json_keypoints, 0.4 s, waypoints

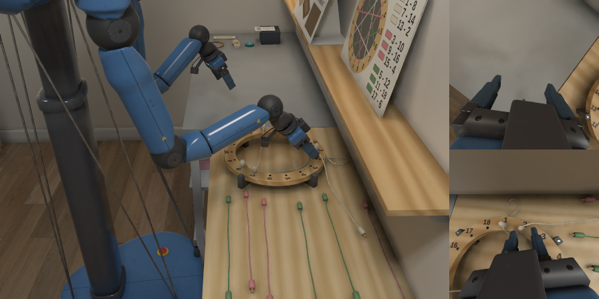R 606 -59 845, 64 8 -77, 12 -99 -1, 30. L 388 404 903, 42 20 -89, 37 -93 -3, 94. Base. Camera 215 -1175 1578, 9 84 -53, 99 -12 -2
{"right": {"points": [529.2, -69.0, 936.9, 602.7, -34.1, 845.3, 608.5, -83.6, 844.6]}, "left": {"points": [337.5, 380.3, 1009.5, 409.0, 350.8, 901.5, 367.1, 456.7, 904.9]}, "base": [0.0, 0.0, 0.000]}

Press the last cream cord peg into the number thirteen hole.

{"right": {"points": [538.8, -138.4, 950.0, 614.7, -130.2, 854.2, 623.9, -176.4, 870.5]}, "left": {"points": [337.1, 380.0, 1009.8, 408.6, 350.5, 901.7, 366.8, 456.4, 905.3]}, "base": [-0.1, 0.0, 0.000]}
